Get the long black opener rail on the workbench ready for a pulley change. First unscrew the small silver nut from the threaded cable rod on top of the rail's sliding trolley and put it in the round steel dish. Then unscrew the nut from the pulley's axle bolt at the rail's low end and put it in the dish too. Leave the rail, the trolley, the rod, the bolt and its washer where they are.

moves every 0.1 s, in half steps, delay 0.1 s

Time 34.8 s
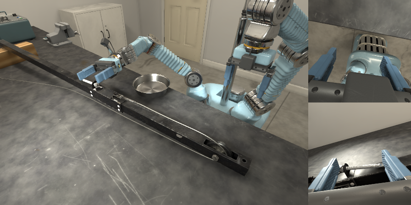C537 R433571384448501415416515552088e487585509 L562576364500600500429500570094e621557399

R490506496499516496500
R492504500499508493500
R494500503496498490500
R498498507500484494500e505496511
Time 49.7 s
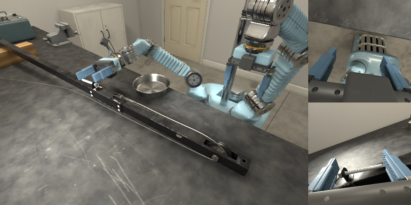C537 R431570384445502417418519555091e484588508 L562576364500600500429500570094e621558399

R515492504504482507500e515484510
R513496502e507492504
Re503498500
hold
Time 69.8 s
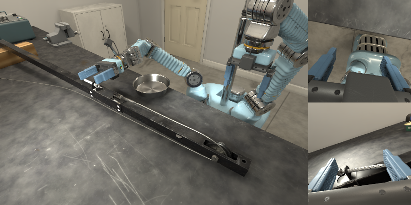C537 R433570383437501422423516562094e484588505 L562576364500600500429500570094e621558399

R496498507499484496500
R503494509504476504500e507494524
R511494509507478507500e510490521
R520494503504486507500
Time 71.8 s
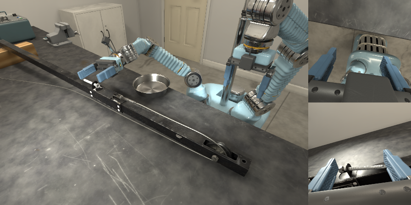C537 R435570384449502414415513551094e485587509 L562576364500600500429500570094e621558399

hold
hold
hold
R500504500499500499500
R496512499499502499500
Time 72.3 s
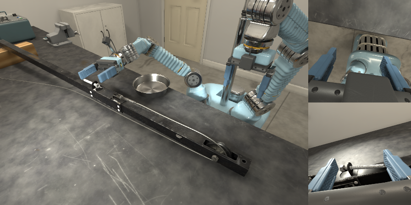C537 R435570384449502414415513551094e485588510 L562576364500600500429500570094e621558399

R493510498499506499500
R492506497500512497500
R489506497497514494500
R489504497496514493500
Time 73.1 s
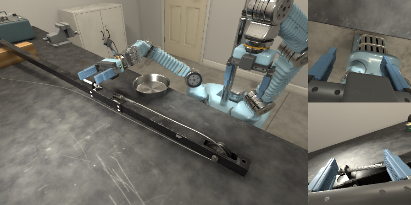C537 R433570383438501421422516561094e483589505 L562576364500600500429500570094e621558399

R496498507499486496500e498506516
R503494509504476504500e507496524
R513494507506478509500e508492523
R520494503504486507500e507492513
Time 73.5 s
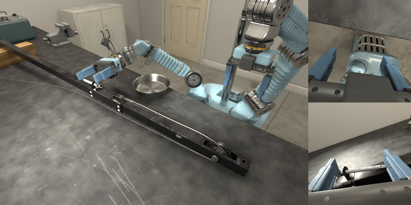C537 R432570384445502417418517555094e483589508 L562576364500600500429500570094e621558399

R516504499
R504512499500502500500
R497510497500508497500
R494506497499512496500
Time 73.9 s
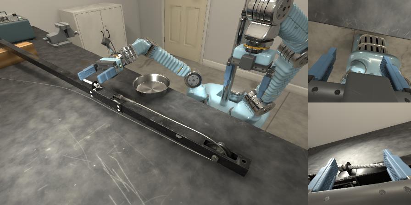C537 R434571384449501414415513550094e484589510 L562576364500600500429500570094e621558399

R492506497497514494500
R492504497496516493500
R489506497499516493500
R489506497500516494500
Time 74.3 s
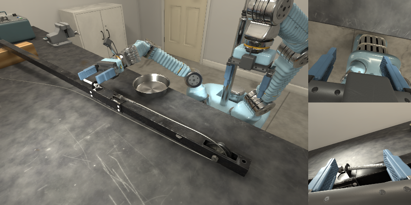C537 R433570383442500418419515557094e483590507 L562576364500600500429500570094e621558399

R489504500497508491500
R491500503496498490500
R496498507500484497500
R503494509506476506500e505494526
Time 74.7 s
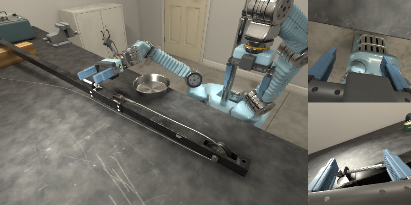C537 R432570383439501421423519561094e483590505 L562576364500600500429500570094e621558399

R513494507507478507500e507492521
R520494503503486506500e504494513
R516504499501496501500e499504504
R504512499500502500500e492512497
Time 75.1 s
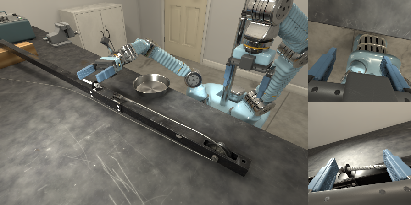C537 R434570384449502414415514550094e484589509 L562576364500600500429500570094e621558399

R497510497499508499500
R494508497499512496500
R492506497499514493500
R489506497497516491500
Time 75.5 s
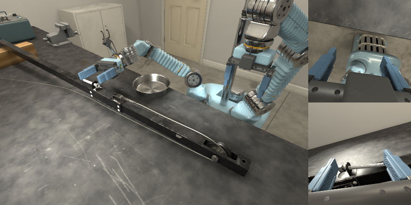C537 R434571384445501417417513555094e482591508 L562576364500600500429500570094e621558399

R489506497499516493500
R487508496499516496500
R489506500497508491500
R491502503496498490500
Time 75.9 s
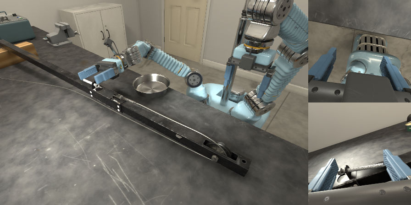C537 R433570383438501421422516561094e482591505 L562576364500600500429500570094e621558399

R496498507500484494500
R500494508504476504500
R510494507507480507500
R520494503504486507500e504496513
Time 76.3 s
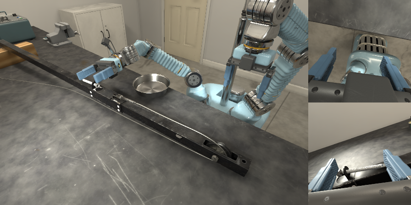C537 R432570384445502417418517555094e483590508 L562576364500600500429500570094e621558399

hold
R507498502
hold
hold
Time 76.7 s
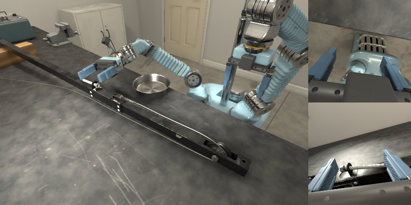C537 R434570384450502414414513550094e484589509 L562576364500600500429500570094e621558399

hold
R497506500500498500500
R493512498499496499500
R490512498499502499500
R492508497500508497500
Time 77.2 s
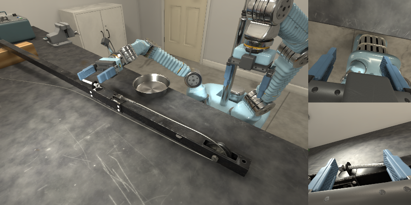C537 R434571384451501413414513549094e483590510 L562576364500600500429500570094e621558399

R489508497499514493500
R489506497497514491500
R487506496499516493500
R486508497499516496500
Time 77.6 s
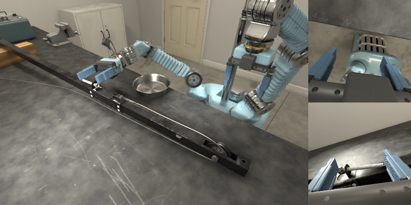C537 R433570383444501417418516555094e482591508 L562576364500600500429500570094e621558399

R489506500499508493500
R493502504496498490500
R496498507500486494500
R503494509504476504500e507492521
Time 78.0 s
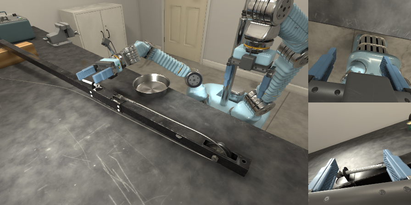C537 R432570383442501419420519557094e482591506 L562576364500600500429500570094e621558399

R510494507506476509500e508490520
R517494503503484506500e505494514
R514504500
R506512497500502500500
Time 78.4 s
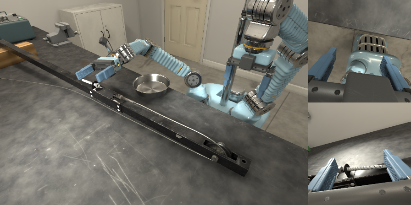C537 R433570384453502412413513547094e483590510 L562576364500600500429500570094e621558399

R499510499500508497500
R494508497499512496500
R493506496499514493500
R492506497497516491500
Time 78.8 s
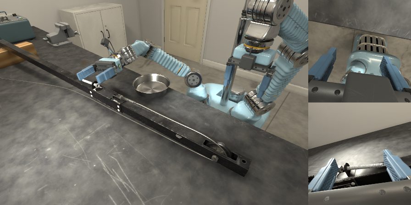C537 R433571384448501414415513551094e482591509 L562576364500600500429500570094e621557399

R490506496499516493500
R489508497499516496500
R489506500499508493500
R491502503496498490500
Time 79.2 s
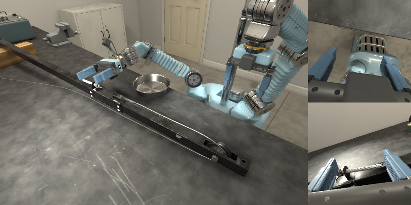C537 R432570383440501420421516559093e481592506 L562576364500600500429500570094e621558399

R496498507500486494500
R503494509506476503500e510490521
R510494507507478507500
R517494503503484506500
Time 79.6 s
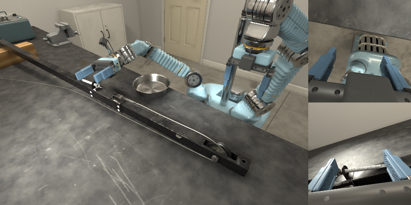C537 R432570384449502414415515550094e482591508 L562576364500600500429500570094e621558399

R513504499500494503500
R504512499500502500500
R499512499499508499500
R494508497499512496500
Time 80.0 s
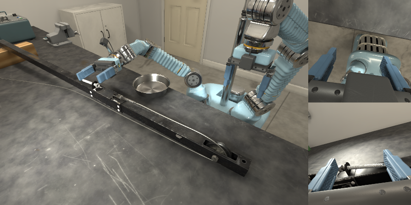C537 R433571384452501412413513548094e483591510 L562576364500600500429500570094e621558399

R492506497499514493500
R492506497497516491500
R489506497499516493500
R489508497500516494500
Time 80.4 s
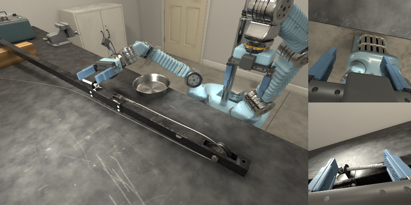C537 R433570383445500417418515555094e482592508 L562576364500600500429500570094e621558399

R489504500499508493500
R491502503496498490500
R496498507500486494500
R503494509506478503500
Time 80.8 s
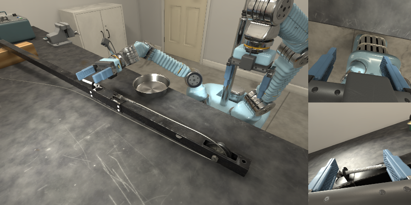C537 R431570383443501418420518556094e481592506 L562576364500600500429500570094e621558399

R510494507504478507500
R517492503501484507500
R514496500501492504500
hold
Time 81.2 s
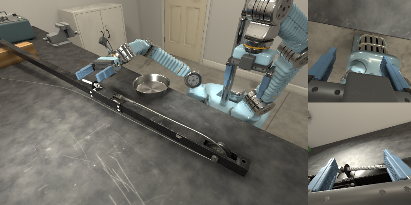C537 R433570384453501412412514546094e483590510 L562576364500600500429500570094e621558399

hold
hold
R501506501
R500512500500504497500
R499512499500508497500
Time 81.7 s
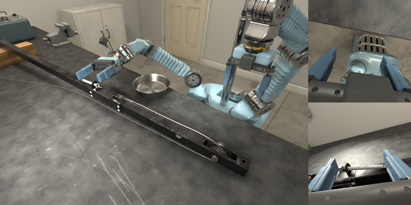C537 R433570384454502411412513546094e484589510 L562576364500600500429500570094e621558399

R496508496499512496500
R493506496499514493500
R492504497497514491500
R490506496499516493500e490512481
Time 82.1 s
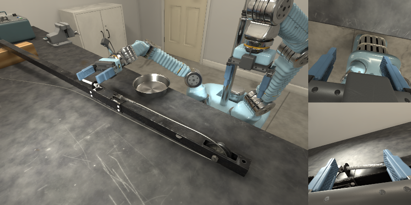C537 R433571384447501415416514552094e482591508 L562576364500600500429500570094e621558399

R489506497499516496500
R490504498497508491500
R494502503496498490500
R498498507500486494500
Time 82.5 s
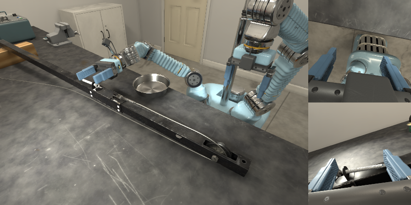C537 R432570383441501419420517558094e481592506 L562576364500600500429500570094e621558399

R503494509504476504500
R508494509506478509500
R515494504503484506500
R513504499501494501500
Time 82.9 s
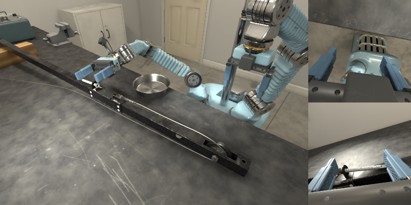C537 R432570384452502413414515548094e483590509 L562576364500600500429500570094e621558399

R506514497500502500500
R499512496500508500500
R494508497499512496500
R492506497499514493500
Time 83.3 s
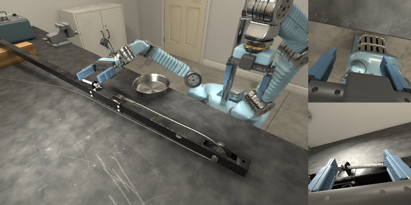C537 R433571384452501412413513548094e482591510 L562576364500600500429500570094e621557399

R489506497497516491500
R489506497499516493500
R489506497500514494500
R489504500497508491500
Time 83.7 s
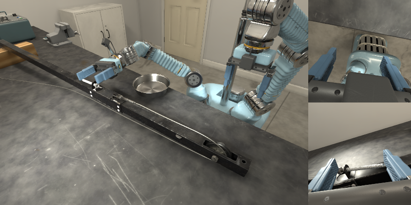C537 R432570383443501418419516556094e482592506 L562576364500600500429500570094e621558399

R491502503496500490500
R497498506500486494500e500502511
R503494509506476503500
R508494509506478509500
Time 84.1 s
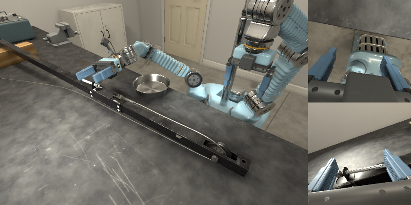C537 R432570383446502416417518553094e482591508 L562576364500600500429500570094e621558399

R515494504503484509500
R513506502500494503500
R504514499500502497500
R499512496500508497500
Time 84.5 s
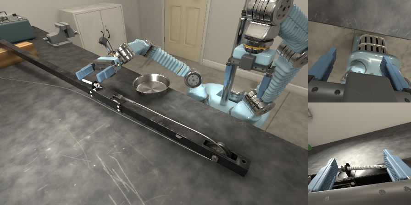C537 R433571384454501411412513546094e482591510 L562576364500600500429500570094e621558399

R496508496500512497500
R493506496499514493500
R492504497496514490500
R489506497497516491500
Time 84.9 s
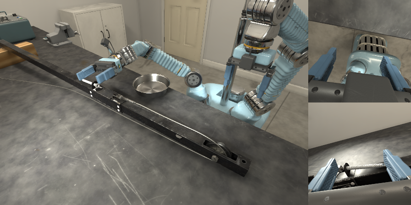C537 R433571384447501415416514552094e481592508 L562576364500600500429500570094e621558399

R489506497500516494500
R490504498499508493500
R491502503496498490500
R496498507499486496500
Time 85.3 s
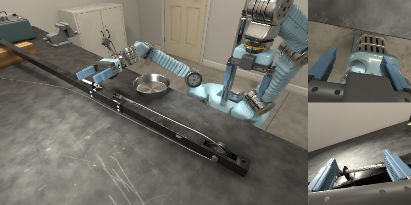C537 R432570383442501419420517557094e481592506 L562576364500600500429500570094e621558399

R503494509504478504500e510490521
R508494509507478507500e511488520
R515492504503484506500e507492513
R513494502500492503500
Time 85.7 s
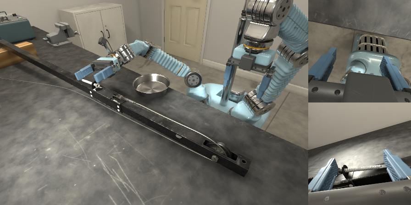C537 R432570384453502412413514547094e483590510 L562576364500600500429500570094e621558399

hold
hold
hold
R503506500
